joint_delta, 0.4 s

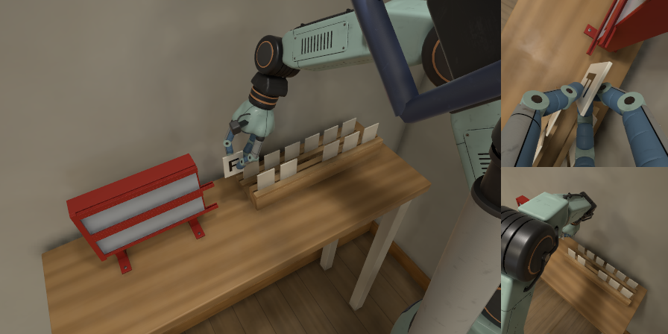R joints -30 21 91 26 58 2, 408 354 184, -14 42 -90, 97 25 -3, 0, tips 0 -9 147, 6 4 146, -6 4 146. Torso joints 283. Base. Camera -154 444 765, 67 -14 -73, -25 -97 -5

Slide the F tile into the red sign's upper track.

R494503495498500505506t500519489i487485489m512486490 B500500500
